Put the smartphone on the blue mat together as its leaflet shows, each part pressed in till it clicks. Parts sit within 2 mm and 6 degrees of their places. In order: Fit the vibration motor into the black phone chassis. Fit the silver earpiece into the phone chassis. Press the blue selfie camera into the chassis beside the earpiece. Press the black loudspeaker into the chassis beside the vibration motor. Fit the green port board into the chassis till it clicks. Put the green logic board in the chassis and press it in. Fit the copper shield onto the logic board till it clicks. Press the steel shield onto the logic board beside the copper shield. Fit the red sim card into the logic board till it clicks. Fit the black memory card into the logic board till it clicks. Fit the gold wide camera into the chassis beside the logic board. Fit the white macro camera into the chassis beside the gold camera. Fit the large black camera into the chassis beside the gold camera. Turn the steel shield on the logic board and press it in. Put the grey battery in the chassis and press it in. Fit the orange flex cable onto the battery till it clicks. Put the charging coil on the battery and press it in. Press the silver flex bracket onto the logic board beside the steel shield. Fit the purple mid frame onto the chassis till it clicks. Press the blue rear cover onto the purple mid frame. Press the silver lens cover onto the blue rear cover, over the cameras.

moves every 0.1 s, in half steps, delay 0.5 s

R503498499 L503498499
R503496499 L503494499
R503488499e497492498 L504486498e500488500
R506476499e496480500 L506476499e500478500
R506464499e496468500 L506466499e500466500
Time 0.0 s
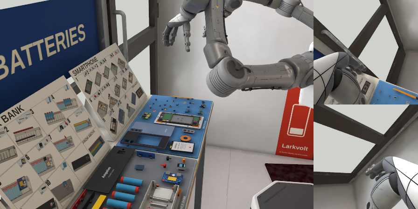C525 R576595666500600500439500579104t509490633i525612635m507613635r489613631e677555669 L522581561500600500561500421104t509510633i525388635m506387635r489387631e555584473

R504456500e495462497 L504456500e500456500
R503446499e494458494 L503446499e502446501
R503450499e495460497 L503450499e502450501
R503452499e495460497 L504452498e500454500
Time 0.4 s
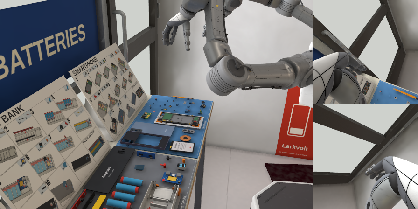C525 R576594666500600500439500579104t509490633i525612635m507613635r489613631e676554669 L522579561500600500561500421104t509510633i525388635m506387635r489387631e555582473

R503456499e495462497 L503456499e500456500
R503458499e495464497 L503458499e500458500
R503462499e496466500 L503460499e500462500
R503458499e496462500 L506458499e500458500
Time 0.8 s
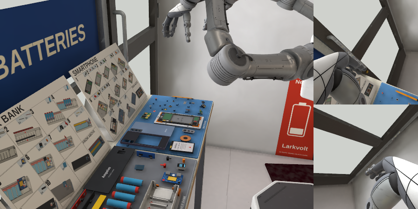C525 R576584666500600500439500579104t509490633i525612635m507613635r489613631e677546669 L522569561500600500561500421104t509510633i525388635m506387635r489387631e555574473

R504456498e496458500 L506454499e500454500
R506450499e497456498 L504450498e500450500
R504454500e497458498 L503454499e500454500
R504456500e495460497 L504456500e500456500
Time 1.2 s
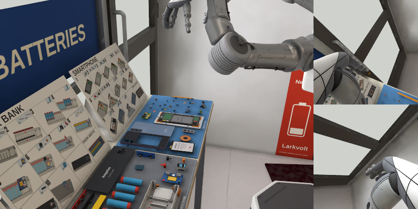C525 R576575666500600500439500579104t509490633i525612635m507613635r489613631e676537669 L522561561500600500561500421104t509510633i525388635m506387635r489387631e555564473

R503458499e495462497 L504456500e500456500
R503456499e494462498 L504456498e500456500
R504456498e494460498 L504456498e500456500
R506454499e496460500 L504454498e500454500
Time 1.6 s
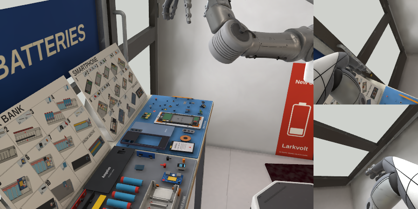C525 R576565666500600500439500579104t509490633i525612635m507613635r489613631e677525669 L522550561500600500561500421104t509510633i525388635m506387635r489387631e555553473

R504454500e496460500 L504454500e500454500
R504456500e494458498 L504454500e499456502
R503460499e494460498 L504460500e499460502
R503468499e496468500 L504468498e498468499
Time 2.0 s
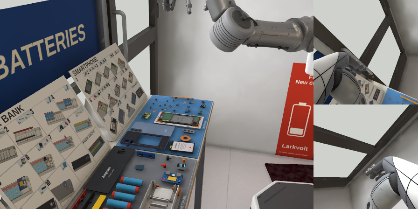C525 R576557666500600500439500579104t509490633i525612635m507613635r489613631e677518669 L522542561500600500561500421104t509510633i525388635m506387635r489387631e555546473

R504480498e496482500 L504480498
hold
hold
hold
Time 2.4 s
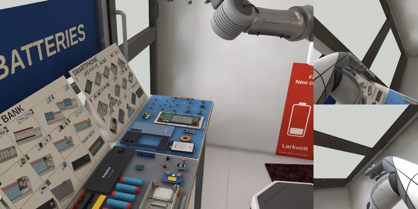C525 R576547666500600500439500579104t509490633i525612635m507613635r489613631e677507669 L522532561500600500561500421104t509510633i525388635m506387635r489387631e555535473

hold
hold
B500502502
B501508508
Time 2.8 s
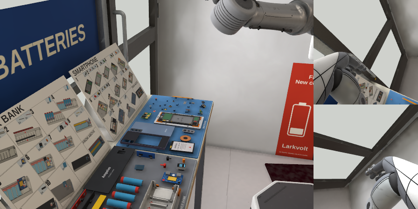C525 R576545666500600500439500579104t509490633i525612635m507613635r489613631e677504669 L522530561500600500561500421104t509510633i525388635m506387635r489387631e555533473

B501517517
B501525526
B502533534
B502541541
B502547547
